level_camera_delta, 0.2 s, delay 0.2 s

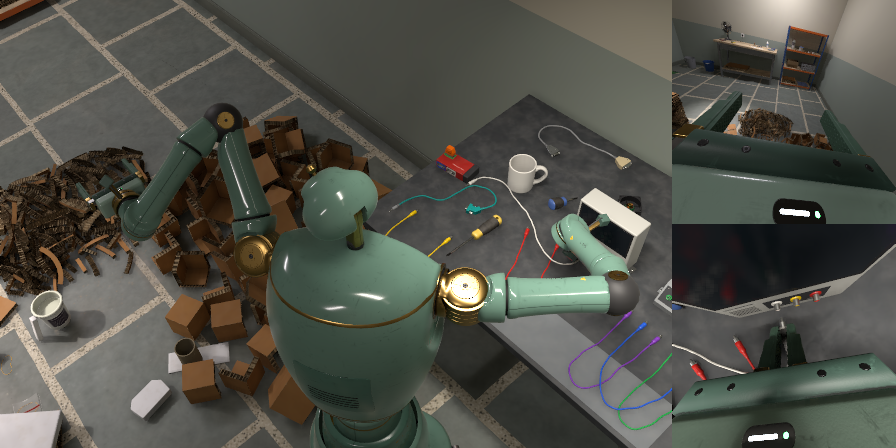R 513 1573 1124, 38 87 31, 62 0 -78, 10. L -689 1141 1133, -62 7 78, 79 4 62, 110. Base. Camera 2421, -9 77 63, 99 11 0

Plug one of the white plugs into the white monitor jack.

R508498508500498500490 L500500500 B500500500
